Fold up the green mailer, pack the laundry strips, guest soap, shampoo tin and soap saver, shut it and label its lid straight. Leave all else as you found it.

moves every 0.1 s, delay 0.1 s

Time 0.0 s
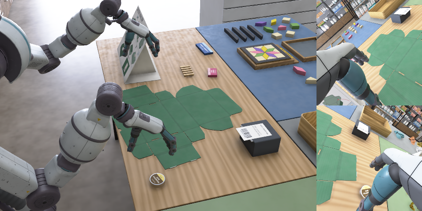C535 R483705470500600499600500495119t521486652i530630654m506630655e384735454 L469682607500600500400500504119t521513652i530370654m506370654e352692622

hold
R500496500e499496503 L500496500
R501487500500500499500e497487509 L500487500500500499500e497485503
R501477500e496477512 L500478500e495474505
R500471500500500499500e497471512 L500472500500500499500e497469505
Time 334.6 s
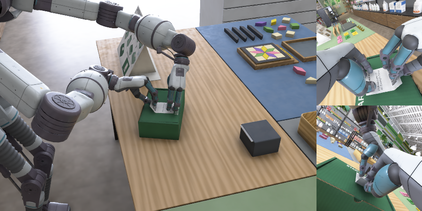C535 R483707547558580489579441485000t521547653i529563654m506565654e417651447 L501710542479597493495507600025t522465654i530419655m506420654e433649649

L500510501m500497502
Rt500505499i500497499m500499500
R502497499t499500500i500499500m500499500 Lt498500500
R502496499t500499500i500501500m500501500
R501496500 Lm500497502
R499496501501500503500t500500499i500502500m500502500 Lt498501499
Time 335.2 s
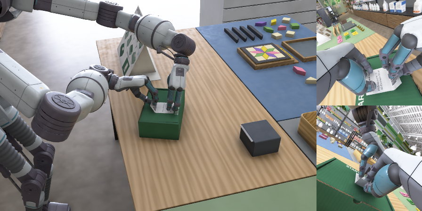C535 R484706547558580489579441485000t521545653i529563654m506565654e417651447 L501710542479597493495507600024t522464654i530419655m506420654e433649649

R496495503502500509500t500501499i500502500m500502500 Lm500496502
R494494504503501514500t500498499i500506500m500506500 Lm499496502
R493496505503501515500t501492499i500513500m500510500e504490499 Lm499495502
R493498505502500515500t500486500i500515501m500513501 Lt497500500
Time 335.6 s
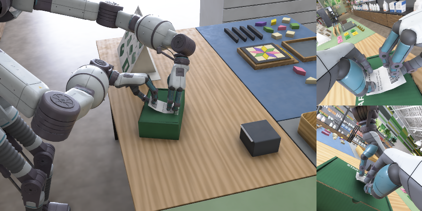C535 R482705548549587490585450483003t521544653i529566654m506568654e417649446 L501710542479597492495507600025t522465653i530419655m506421654e433650649

R494497505502500515500t500482500i500516501m500513501 Lm500494503
R491500504502500513500t499479500i500512500m500512500
R486506502502499506500t500489501 Lt498502501
R488512500t500496501m500504500 Lm499494503
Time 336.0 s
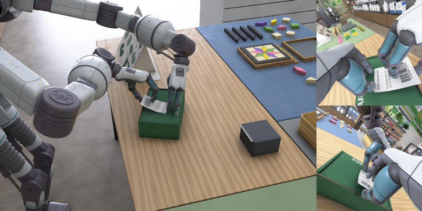C535 R477705550530595493593469482038t522526652i529584655m506584655e418646446 L501710542479597492495507600023t521464653i530419655m506420654e433650649

R495514500t500503500e498504499 Lm499493503
R500515500t500504500 Lt498503501
R502516500t500504500
R502513499t500504500 Lt499504501m500493504
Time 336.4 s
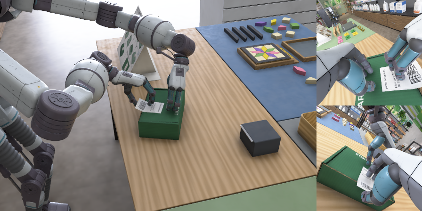C535 R474710550529595494594470482044t522523653i529587654m506588654e417649446 L501710542479597492495507600023t520463653i530419655m505420654e433650649

hold
Lt499505501
R502503499500500501500
Rt500502500 Lt499505501m500492504
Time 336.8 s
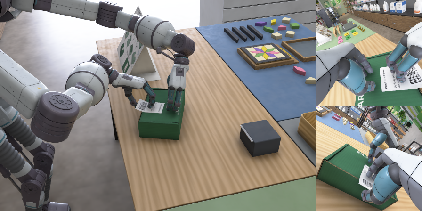C535 R474712550530595494594470483040t522526653i529587654m506587654e416650446 L501710542479597492495507600023t521463653i530419655m506420654e433650649

Ri501501500 Lt500506501
R501502499499500497500
R499501499498500490500i501501501m500501501 Lm500491504
R497499500497500485500e501508505 Lt500507501
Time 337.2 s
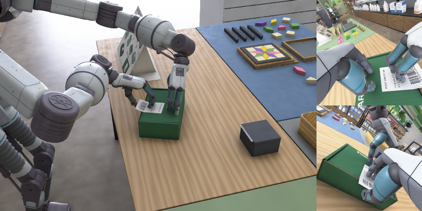C535 R474713550531595493593468483039t522528653i530588654m506587654e416650446 L501710542479597492495507600023t521463653i530419655m506421654e433650649

R496498501496501484500i499500500
R497498501496501483500m500500499 Lm499490504
R497499500496501483500
R497499500496500483500e501508510 Lt500506500m499490504
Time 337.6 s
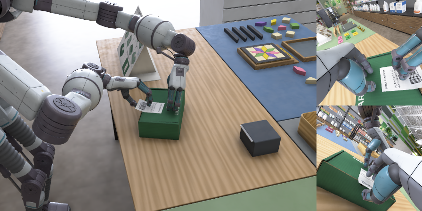C535 R473711550552585489583447484040t522528653i530588655m506588655e416655448 L501710542479597492495507600024t521464653i530419655m506420654e433650649

R497499501497500483500 Lm499489504
R498499500497501483500
R497501500496501483500e494521508
R498499501497500486500e492520505 Li500501500m500494503
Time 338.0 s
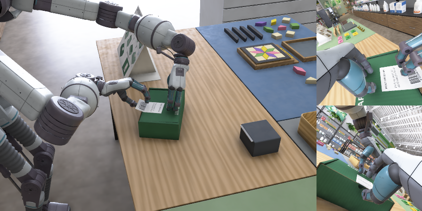C535 R472709550571569485567427486040t522528653i529588655m506588654e416659452 L501710542479597492495508600027t521467653i530419655m506420654e433650649

Lt500496499i500503499m500499500
Lt501491498i500506498m500502499
Lt501487498i500507498m500503499
R501502499 Lt501486497i500507498m500504499
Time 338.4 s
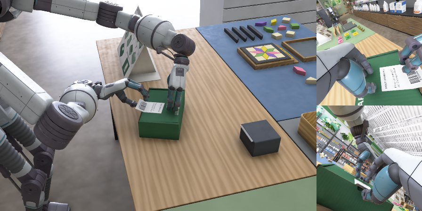C535 R471708550579559483558419488040t522528653i529588655m506588654e414664453 L501710542479597492495507600025t522467652i530422654m506420653e433650649

Lt500490498m500503500
Lt499508502i500492502m500497503
R500503501 Lt499511503m500496503
Li500492502m500495504
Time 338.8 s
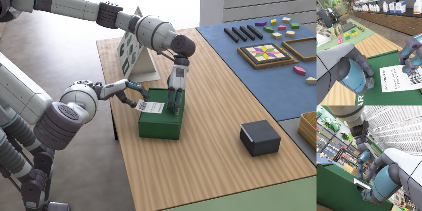C535 R471709550579559483558419488040t522528653i529588655m506588654e414664453 L501710542479597491495508600014t522458651i530424653m506422652e433650649

Lt499507502
Lt499507502m499495504
hold
Ri500499500m500499500 Lt499507501
Rt499504500i500495500m500496500e497505499 Lt499507501m500494503
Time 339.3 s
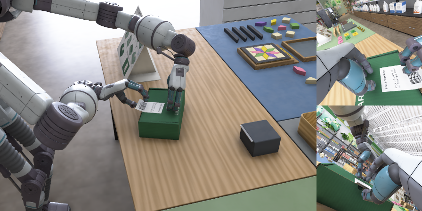C535 R471709550579559483558419488040t522528653i529588655m506588654e414664454 L501710542479597492495508600021t522462653i530419654m506421653e433650649

R500502500e493508498 Lt499507501m500493504
Rt500504500i500495500m500496500e492510498
R500501500t500504500i500495500m500496500e492509498 Lt499507501m500493504
Ri500495500m500496500e492510498 Lm499492503
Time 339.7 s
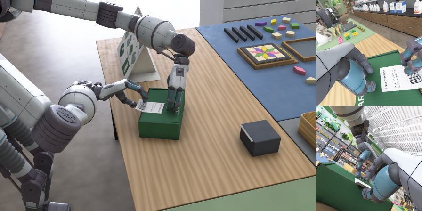C535 R471709550579559483558419488031t521532653i529583655m506584654e412667453 L501710542479597492495508600024t522465653i530419654m506421654e433650649

R500501500t500503500i500495500m500496500e492509499 Lm499492504
R499502500t500504500i500495500m500496500e491509499 Lt499505501
R500502500i500495500m500496500e491509499 Lm500491504
R500502500t500504500i500495500m500496500e492509499 Lt499504501
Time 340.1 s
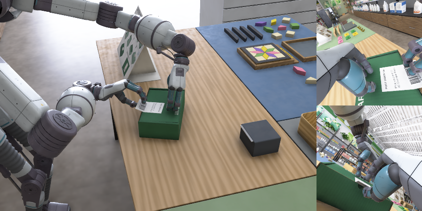C535 R470710550579559483558419488022t521536653i529577655m506579654e408671452 L501710542479597492495507600025t521466653i530419654m506421654e433650649

Rt500504500i500495500m500496500e492509499
R500502500t500504500i500495500m500496500e491509499 Lm499491504
Rt500504500i500495500m500496500e491509499 Lt499503501m499490504
Rt500504500i500494500m500496500
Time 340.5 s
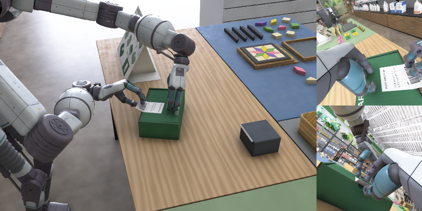C535 R470710551579559483558419488012t522540653i529571655m506574654e404675451 L501710542479597492495507600026t522466653i530419654m506420654e433650649

Rt500504500i500495500m500496500
Rt500504500m500496500
Rt500504500m500495500 Lm500490503
Rt499504500m500495500
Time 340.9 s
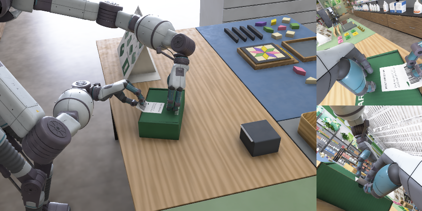C535 R469710551579559483558419488002t522545653i529565655m506569654e403676451 L501710542479597492495507600025t521465654i530419654m506420654e433650649

Rt500501499i500497499m500501500 Lt499503500
Rt500505498i500494498m500501499
Rt501509497i500491497m500500499 Lm499490503
Rt501511497m500498499 Lm499490504
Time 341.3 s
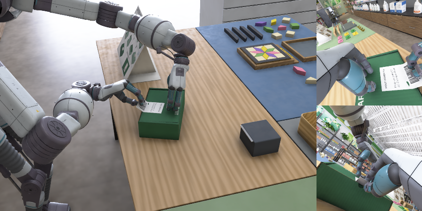C535 R469710551579559483558419488000t522546653i529564655m506567654e403676451 L501710542479597492495507600025t521465653i530419654m506419654e433650649

R502499500i500491497m500498499
R503496499m500498500
R504495499t501510497
R504495499 Lt499503501
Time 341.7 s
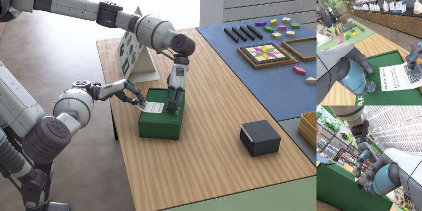C535 R470709550579559483557419488000t522548653i530564655m506566653e403675450 L501710542479597492495507600025t521465653i530419654m506419654e433650649

R504495499i499491496m500499499
R504495499
hold
R503500500
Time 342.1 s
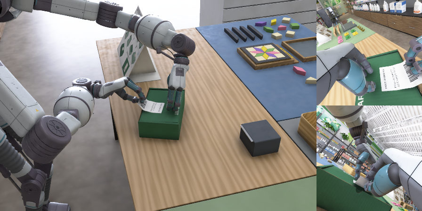C535 R471706550579559483558419488000t522548653i530564655m506566653e404674450 L501710543479597492495507600025t521465653i530419654m506419654e433650649

hold
Lm500490504
Lm500490505
R504497499
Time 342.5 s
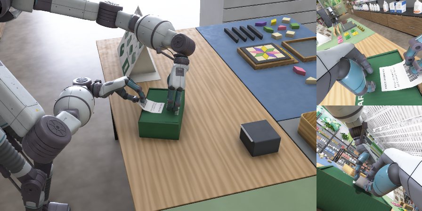C535 R471706550579559483558419488000t522548653i530564655m506566653e404674450 L501710542479597492495507600025t521465653i530419654m506419654e433650649

R505492499
R506490499
R507490499e505493499
R506489499e506492499 Lm499489504
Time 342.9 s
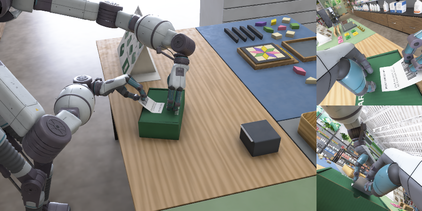C535 R473703550579559483558419488000t522548653i530564655m506566653e405672449 L501710542479597492495507600025t521465654i530419654m506420655e433650649

R505488499e504493499
R503492500 Lt499502500
hold
hold
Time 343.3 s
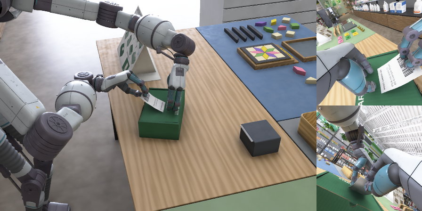C535 R474698550579559483558419488000t522548653i530563654m505567653e406670449 L501710542479597492495507600025t521465654i530419654m506420655e433650649

Rm501497499
hold
R501501499 Lm499488504
hold
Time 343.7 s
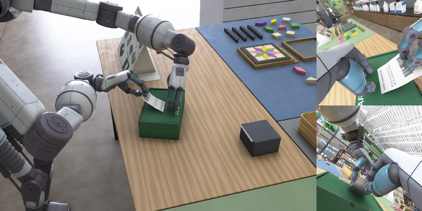C535 R474698550579559483558419488000t522548653i530563654m506566654e406671449 L501710542479597492495508600025t521465653i530419654m506420654e433650649

R502501499
hold
hold
Lt499502500
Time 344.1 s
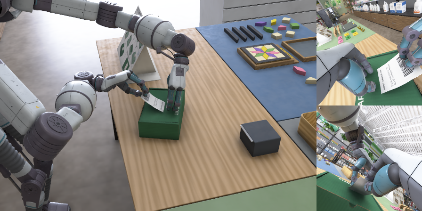C535 R474698550579559483558419488000t522548653i530563654m506566654e406670449 L501710542479597492495508600025t521465653i530419654m506419654e433650649

hold
L499504501t499501500
L498491503501502502500m499488505
R505501498500500499500 L498478505t500499500e503487506
R511500497501501498500 L500468508t501499500m500502499e503481509
R516500496502501497500 L500473508m501509496
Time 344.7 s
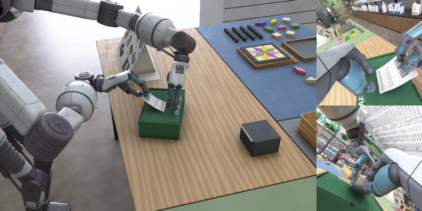C535 R475698549579558483557419488000t522548653i530563654m506566654e406671448 L500705544478597493496507600032t520466653i530419654m505408659e433648651

R518500497502501496500 L500487505m501510496
R515504497 L500500502
R510508497501500499500e502501501 Lm500503499
R505512498501500501500e501501501
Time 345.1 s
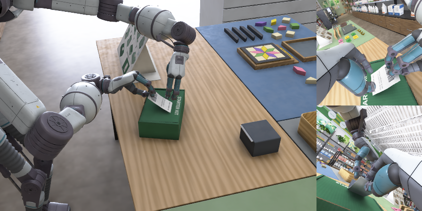C535 R482698548582555483553417485000t522548653i530563654m506566654e406670449 L500698546478597493497507600026t521465653i530419654m506418655e434644653

R500515500501500504500t502510497i499492498m500496498e498503501
R499513501502500508500e498501500
R499510500502500513500e499498498
R500506499502500513500e500497497
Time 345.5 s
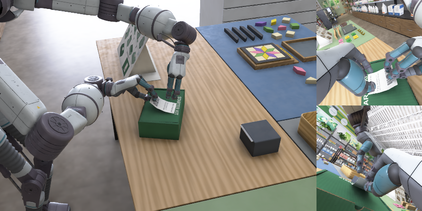C535 R483704548578560484558420484000t522548653i529563655m506566653e406671449 L500698546478597493497507600026t521465653i530419654m506419654e434644653

R501502500
hold
hold
hold
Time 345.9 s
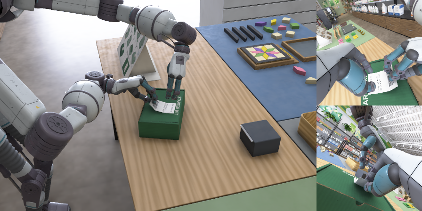C535 R483705548571569485567428482000t522547653i529562655m506566653e406670448 L500698546477597493497507600026t521465653i530419654m506419654e434644653

hold
hold
R499501500
hold
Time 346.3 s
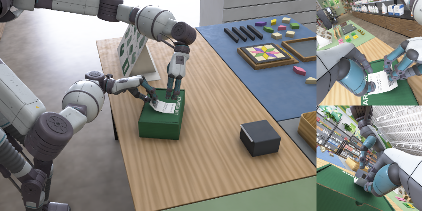C535 R483705548571569485567427482000t522547653i529562655m506566653e406670448 L500698546477597493497507600026t521465653i530419654m506419654e434644653

hold
hold
R500502500502499505500 L497509498500500497500
R500503500503498510500 L495518496500500495500
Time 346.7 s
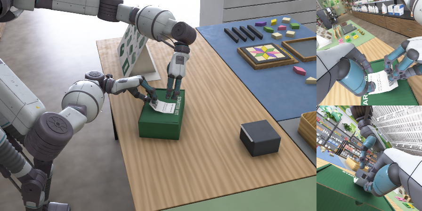C535 R483706548570569486567428482000t522547653i529562655m506566653e406670448 L500698546478597493497507600026t521465653i530419654m506419654e434644653

R500503500503498511500 L494522495500500494500
R500502500503498510500e501491494 L495520495500500494500
R500501500502498507500 L497517497
L499514499
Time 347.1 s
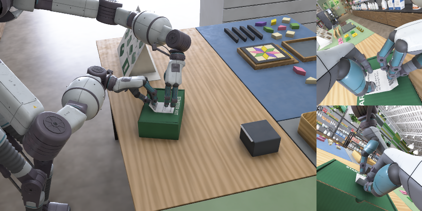C535 R483707548560580491578440482000t522547653i529563655m506565653e406668446 L498707544486599493497506600026t521465653i530419654m506419654e432648655

L500512500
L500510500e500502500
L500509501
R500500501
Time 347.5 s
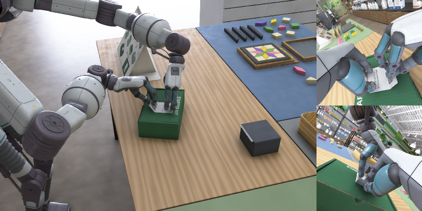C535 R483707548559580491578441482000t522547653i529563655m506565653e406667445 L499710544487599493497507600025t522465653i530419654m506420654e431649655

Lm500499501
Lt500497499i500502499m500500501
Rt502509497i500495498m500499499 Lt500493499i500504499m500501500
Rt501503499i500498499m500499500 Lt500492498i500505499m500502500
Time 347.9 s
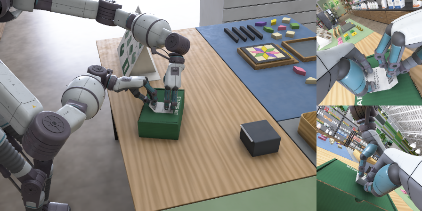C535 R483707548559580491579441482000t522547653i529563655m506565653e406667445 L499710544487599493497507600023t522464653i530421654m506419654e431649655

R501498501t500499500i500501500m500501500 Lt500491498i500504499
R501497501 L500508501m500502500
R500496501t500501500i500503501m500502500 Lt500499500
Rt501501499i500505501m500502500 Lt500502501i500499501m500500501
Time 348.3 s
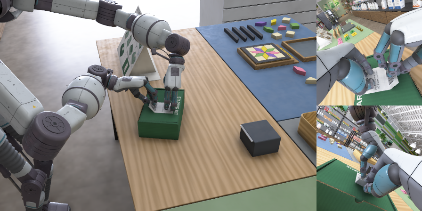C535 R483707548559581491579441482000t521543654i529561654m506566653e406667445 L499710543487599492498507600012t522456651i530425653m506421652e431650655

R500496501t501499499i500510502m500504500 Lt499504501i500498501
Rt501496499i500512500m500507501 Lt499505502i500497501
R500496501t500492499i500516501m500511501 L500507502t499506502m500499502
Rt500489498i501515499m500513501 Li500498501
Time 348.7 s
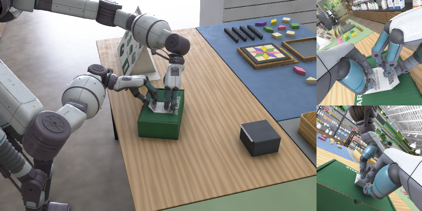C535 R483706548559580491579441482010t521539654i529568656m506571653e406667445 L498710543487599492497507600013t522456651i530423654m506422653e431650655

R499496501t500486499i501514500m500513501 Lt499507502m500498502
R499496501t500488498i501509499 Li500499500
Rt500491499m500503501 Li500499500
R498497501 Lt498506501
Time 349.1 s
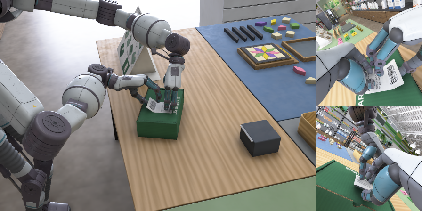C535 R483706548559580491578440482039t522525652i530584655m506586655e406666445 L498710544487599493497507600016t524458652i530421654m506422653e431649655

Rt499498500
Rt499500500
Rt499501500
Rt499503500
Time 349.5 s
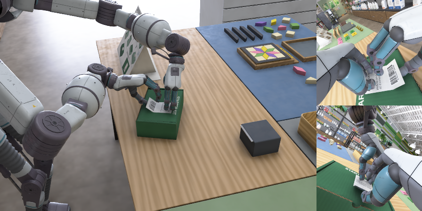C535 R483705548559580491578440482042t522523652i530585654m506585655e406666445 L498710543487599493497507600017t523458652i530420655m506422653e431650655

Rt500506501
Rt500506501
Rt500505501
R501500500t500500501i500503500m500503499
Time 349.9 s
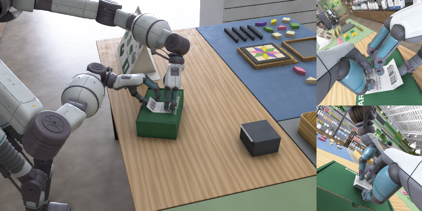C535 R483705548559580491578441482036t521529653i530585654m506585655e406666445 L498710543487599493497507600017t523458652i530420655m506422653e431650655

R498497500t500498500
R496494501500500501500t500498500
R494496502501500507500
R494499503502500513500e505493500
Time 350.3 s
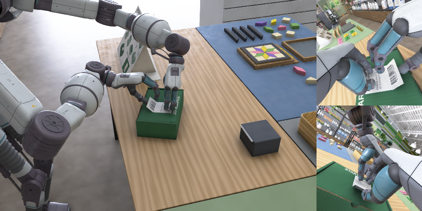C535 R481703548557581491580442482040t521528653i530588654m506588654e406666445 L498710543487599493497507600017t523458652i530420655m506422653e431650655

R494501504502499516500e506491500
R494502504502499517500e505493501
R493503504502500515500e504496502
R492505504501500512500
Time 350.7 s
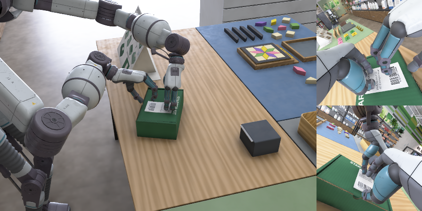C535 R477704550537593494591462481040t521528653i530588654m506588654e408663445 L498710543487599493497507600017t523458652i530420655m506422653e431650655

R491508503501499507500
R491510502
R494511501500500501500
R499511500
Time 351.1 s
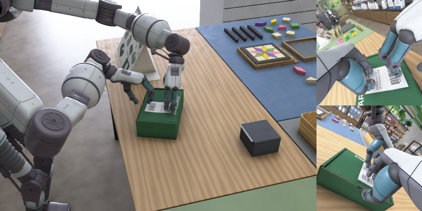C535 R472708551529595495594470482040t521528653i530588654m506588654e408664445 L498710543487599493497507600017t523458652i530420655m506422653e431649655

R501511500
R502511500
R501511500e499502501
R501511500e500501500
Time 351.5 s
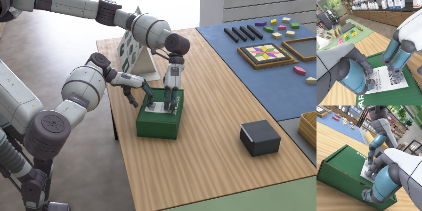C535 R472712551529596495594471481040t521528653i530588654m506588654e407666446 L498710543487599493497507600017t523458652i530420655m506422653e431649655

R501507500m500500501
hold
hold
R500493500i500500501
